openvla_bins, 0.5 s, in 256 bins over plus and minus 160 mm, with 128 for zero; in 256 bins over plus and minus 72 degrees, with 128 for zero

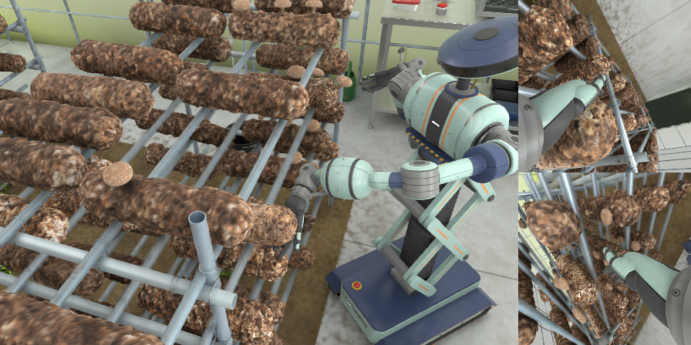R 473 -401 1806, -75 13 -64, -50 51 69, 0, tips 56 103 75, 24 97 127, 4 100 125, -12 94 122. L 72 176 1189, -35 38 -86, 29 -83 -48, 0, tips 56 -104 74, 27 -117 119, 4 -99 125, -13 -101 121. Camera 2036, -6 -74 -67

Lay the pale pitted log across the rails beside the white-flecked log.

128 128 128 128 128 128 0 128 128 128 128 128 128 128 128 128 128 128 128 138 107 169 127 117 119 0 128 128 128 128 128 128 128 128 128 128 128 128
